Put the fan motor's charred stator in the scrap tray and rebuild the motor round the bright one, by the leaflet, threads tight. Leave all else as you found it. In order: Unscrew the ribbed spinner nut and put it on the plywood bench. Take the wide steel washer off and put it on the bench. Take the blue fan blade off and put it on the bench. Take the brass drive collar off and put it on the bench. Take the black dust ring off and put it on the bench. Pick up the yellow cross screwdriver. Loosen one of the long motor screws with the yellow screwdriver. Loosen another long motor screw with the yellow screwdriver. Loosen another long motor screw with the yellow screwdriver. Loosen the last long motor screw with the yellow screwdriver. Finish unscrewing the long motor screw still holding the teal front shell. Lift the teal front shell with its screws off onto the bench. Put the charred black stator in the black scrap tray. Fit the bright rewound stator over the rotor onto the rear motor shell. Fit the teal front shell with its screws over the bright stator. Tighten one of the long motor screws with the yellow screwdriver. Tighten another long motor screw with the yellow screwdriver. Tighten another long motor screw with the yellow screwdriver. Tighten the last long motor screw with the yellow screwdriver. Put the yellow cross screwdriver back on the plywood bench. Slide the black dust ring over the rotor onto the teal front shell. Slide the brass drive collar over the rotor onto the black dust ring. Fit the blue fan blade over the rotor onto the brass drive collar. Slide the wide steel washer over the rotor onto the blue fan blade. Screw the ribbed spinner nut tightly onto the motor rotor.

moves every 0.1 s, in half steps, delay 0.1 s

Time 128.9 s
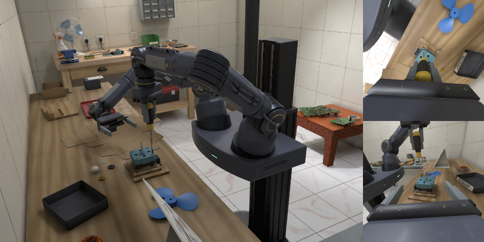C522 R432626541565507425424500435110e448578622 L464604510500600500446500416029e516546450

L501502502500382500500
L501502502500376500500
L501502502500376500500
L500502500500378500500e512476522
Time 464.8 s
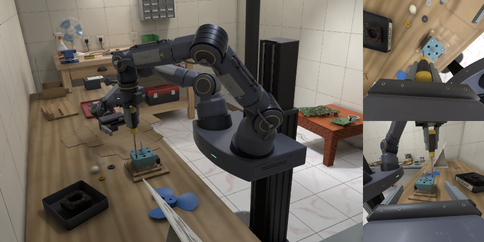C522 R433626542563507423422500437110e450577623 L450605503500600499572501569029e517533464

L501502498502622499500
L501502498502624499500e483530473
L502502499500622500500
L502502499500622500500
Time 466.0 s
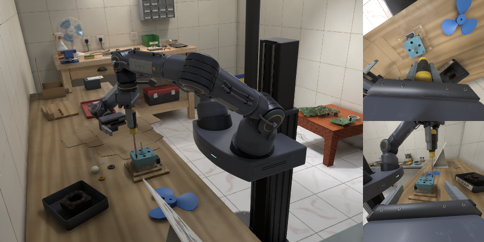C522 R433626542563507423422500437110e450577623 L449605504499600499469499405029e508550452

L503502497502530499500
hold
hold
L502490499
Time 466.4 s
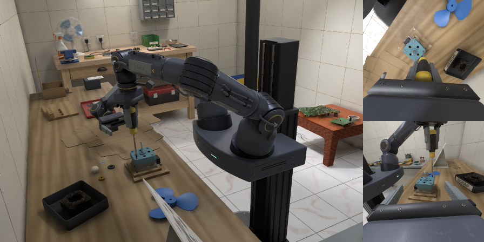C522 R433626542563507423422500437110e450577623 L449605503499600500457499410029e508550452

L502480499500492500500
L504482499500452500500
L503492497500408500500
L503498495500388500500e511480510
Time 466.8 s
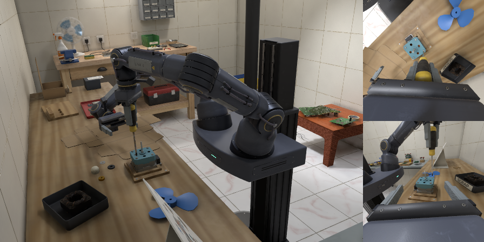C522 R433626542563507423422500437110e450577623 L449603503500600500490500401029e510547454

L503498497500384500500
L503498497500384500500
L504498499500384500500
L506500498500384500500
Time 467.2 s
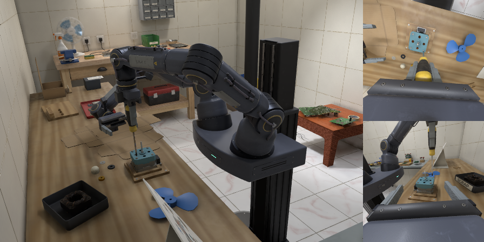C522 R433626542563507423422500437110e450577623 L449603503500600500561500421029e512543456

L506500498500384500500e512480513
L504498499501382502500
L504498499500382500500
L504498499500384500500
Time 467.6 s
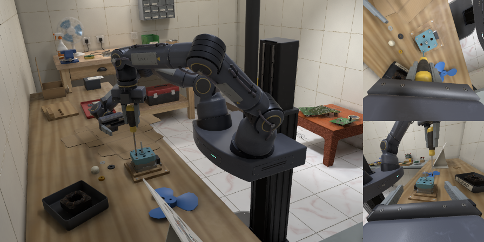C522 R433626542563507423422500437110e450577623 L450603503500600500600500496029e515538459

L504498499500382500500e507484519
L504498501500384500500
L504500501500382500500
L504498501500382500500
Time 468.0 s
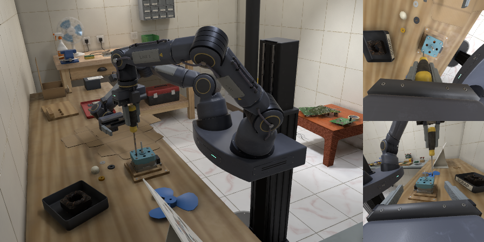C522 R433626542563507423422500437110e450577623 L450604503500600500559500581029e518532465

L504498501500384500500
L502498501500382500500
L501500502500382500500e503490520
L500500500500384500500
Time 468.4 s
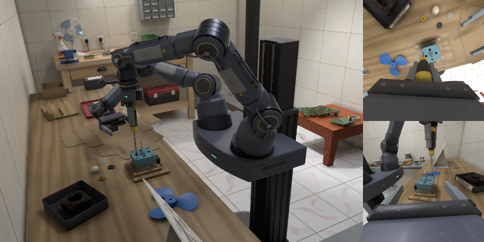C522 R433626542563507423422500437110e450577623 L450604504500600500477500597029e519529470

L502500499501384502500
L502498499501382502500
L502498499500392500500
L500506500500432500500
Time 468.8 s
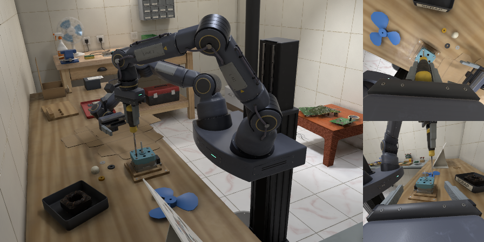C522 R433626542563507423422500437110e450577623 L450604504500600500412500547029e521526476

L502514499500482500500
L503512497500544500500
L504504499500592500500
L506502498500614500500e490516468
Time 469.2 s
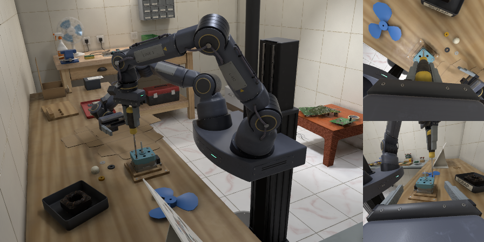C522 R433626542563507423422500437110e450577623 L450605504500600500424500565029e520527475

L505502497501620502500
L503502497502620499500
L503502497500620500500
L503502497500622500500
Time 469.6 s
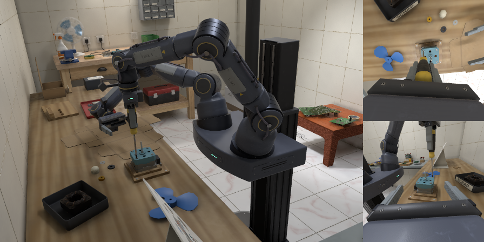C522 R433626542563507423422500437110e450577623 L450605503500600500501500600029e518530469

L503502497500612500500
L502502499500576500500
L502502499500534500500
hold
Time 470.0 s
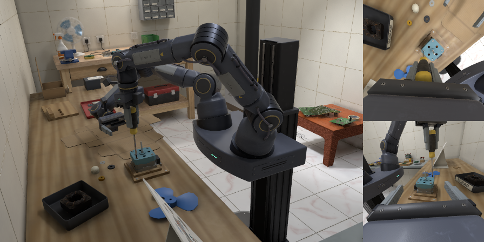C522 R433626542563507423422500437110e450577623 L450605503500600499550500587029e517532466

hold
L504502499501494502500
L504498499501484502500
L502488499500486500500
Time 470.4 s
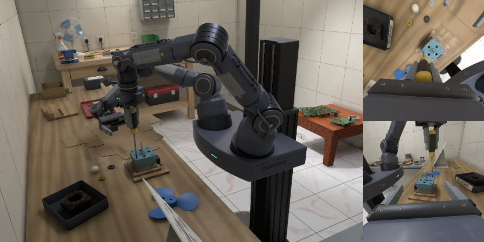C522 R433626542563507423422500437110e450577623 L450605503500600500547501588029e518532466

L504478499500498500500
L507472496500512500500e506500490
L513474488500528500500
L521484476500556500500
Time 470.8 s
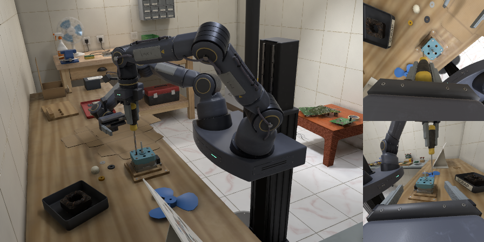C522 R433626542563507423422500437110e450577623 L451601503500600500549500587029e519531466

R503498497500500500460 L528492466500580500500
R511492487500502500460 L534496462500590500500
R520486472500504500460 L534496462500592500500
R535474450500506500500 L534496462500596500500
